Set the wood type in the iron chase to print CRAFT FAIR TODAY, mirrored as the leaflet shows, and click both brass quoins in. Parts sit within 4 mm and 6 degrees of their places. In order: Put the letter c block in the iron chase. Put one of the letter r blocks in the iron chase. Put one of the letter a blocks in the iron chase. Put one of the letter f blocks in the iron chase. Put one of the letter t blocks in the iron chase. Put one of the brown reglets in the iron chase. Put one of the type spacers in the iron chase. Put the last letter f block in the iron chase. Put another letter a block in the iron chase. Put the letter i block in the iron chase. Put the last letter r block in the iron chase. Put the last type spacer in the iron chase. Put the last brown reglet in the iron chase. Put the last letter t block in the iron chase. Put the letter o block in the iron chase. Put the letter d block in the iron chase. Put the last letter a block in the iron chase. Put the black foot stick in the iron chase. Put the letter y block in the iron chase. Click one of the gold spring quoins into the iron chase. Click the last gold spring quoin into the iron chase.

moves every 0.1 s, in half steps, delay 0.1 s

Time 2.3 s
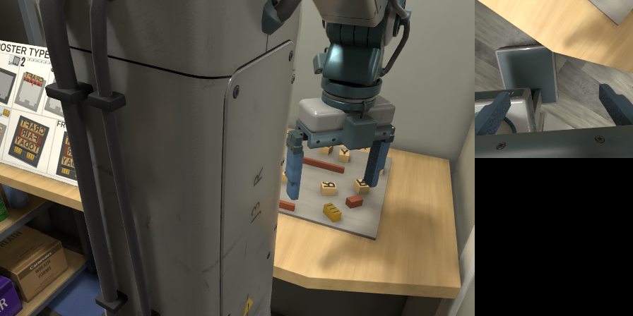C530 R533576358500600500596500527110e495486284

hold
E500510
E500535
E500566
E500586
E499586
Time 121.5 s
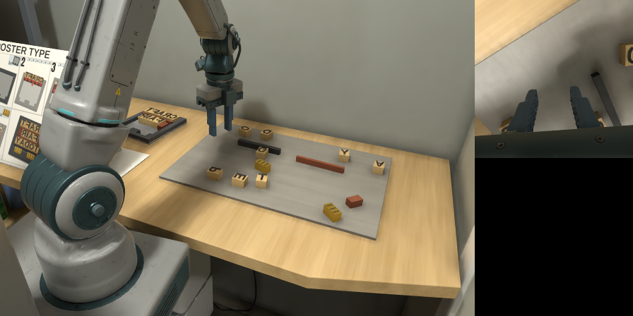C530 R492609464500600500576500565040e469497397

R603500421499514498500
R603500421499514498500
R604498422500514500500e534502466
R605500420500514500500e539506468
R605502420500514500500
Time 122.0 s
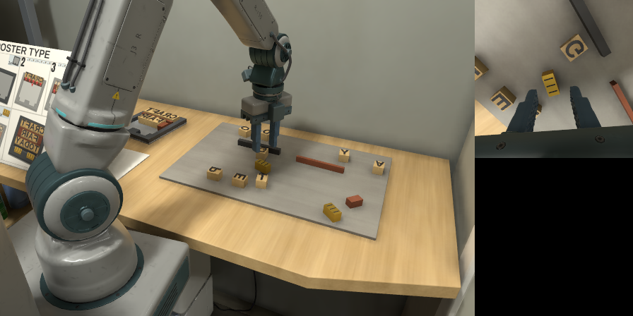C530 R519609444500600500584500555040e476497388

R603506421499516498500
R601508421499516498500
R601510421500514500500
R598510425500512500500
R587512433500512500500
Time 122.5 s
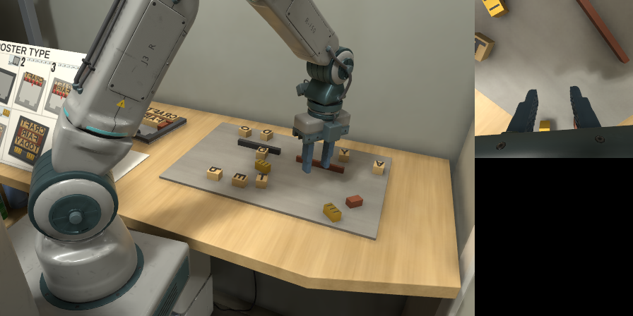C530 R546610424500600500590500543040e487500381

R568512448499510498500
R545510465499506498500
R525506482499504498500
R511502492
hold
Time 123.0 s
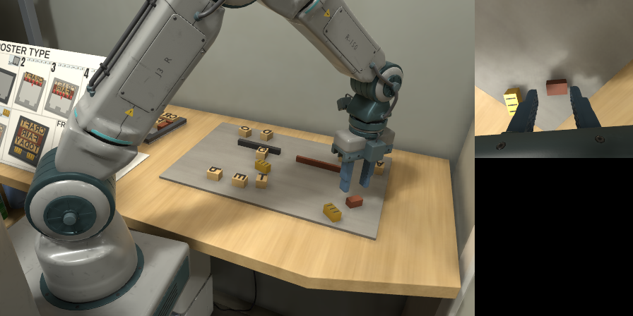C530 R562613412500600500593500536040e496505378

R500500500
hold
hold
R500510500
R503520501
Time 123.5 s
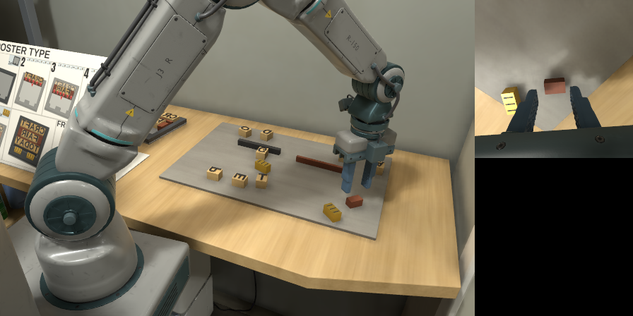C530 R563613411500600500593500536040e496506378

R503526501
R501528502
R500524500
R500518500
hold
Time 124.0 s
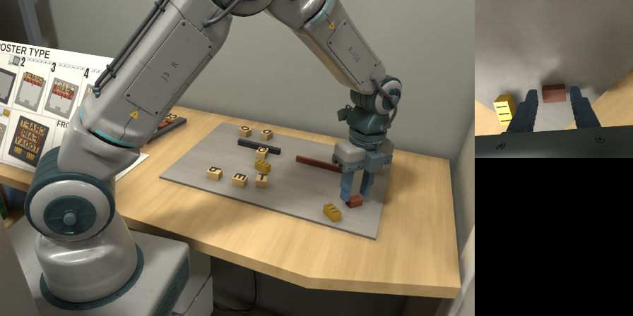C530 R563619412500600500593500536040e499508379

hold
hold
R500500500500500500495
R500502500
hold
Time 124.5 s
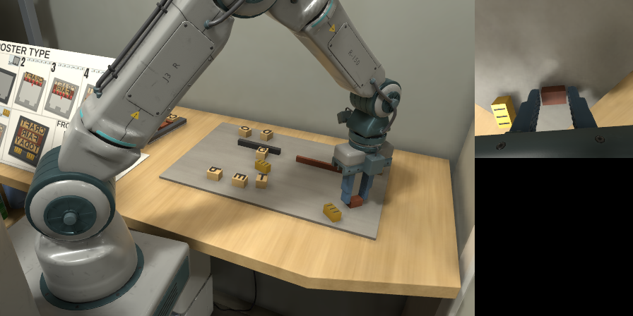C530 R563621412500600500593500536035e499508380

hold
R500500500500500500491
hold
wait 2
R500492500500500500496
R500482500
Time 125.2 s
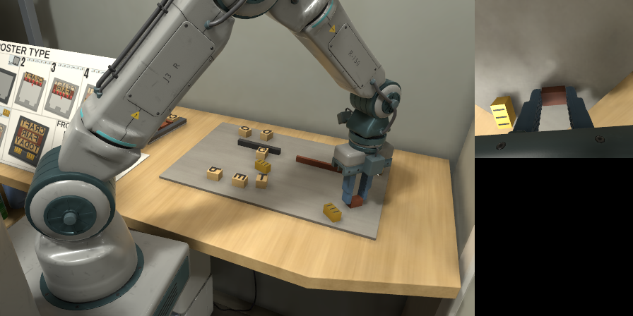C530 R563621412500600500593500536030e499509380

R500468500
R498458501
R491452505500498500500
R482454512
R461464530500494500500
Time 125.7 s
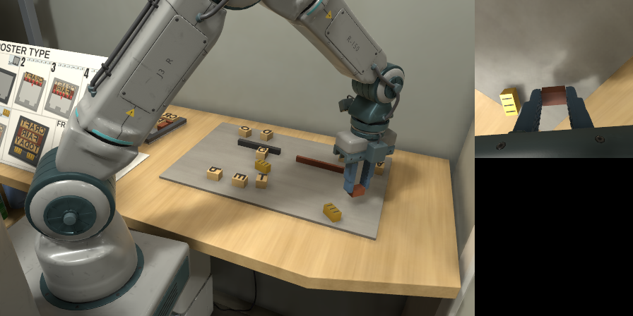C530 R562612412500600500593500536030e496505378

R440476545501492502500
R417488562501488502500
R402496572500486500500
R394500577498486501500
R393500580498486501500
